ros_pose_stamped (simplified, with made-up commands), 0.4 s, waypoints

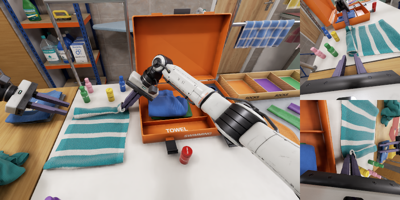R 598 71 829, -1 63 -78, 18 76 62, 4. L 596 321 846, 12 -77 -62, -99 -4 -14, 31. Base. Head -5 42. Camera 153 -7 1267, 74 -7 -67, -9 -100 0
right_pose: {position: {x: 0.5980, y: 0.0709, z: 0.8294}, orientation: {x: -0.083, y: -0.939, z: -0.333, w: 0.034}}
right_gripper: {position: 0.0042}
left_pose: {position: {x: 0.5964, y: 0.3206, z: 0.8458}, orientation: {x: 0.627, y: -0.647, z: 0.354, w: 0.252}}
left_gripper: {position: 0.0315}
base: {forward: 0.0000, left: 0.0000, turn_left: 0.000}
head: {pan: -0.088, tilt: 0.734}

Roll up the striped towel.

right_pose: {position: {x: 0.5980, y: 0.0708, z: 0.8293}, orientation: {x: -0.084, y: -0.939, z: -0.331, w: 0.035}}
right_gripper: {position: 0.0000}
left_pose: {position: {x: 0.5981, y: 0.3175, z: 0.8397}, orientation: {x: 0.680, y: -0.587, z: 0.336, w: 0.285}}
left_gripper: {position: 0.0345}
base: {forward: 0.0000, left: 0.0000, turn_left: 0.001}
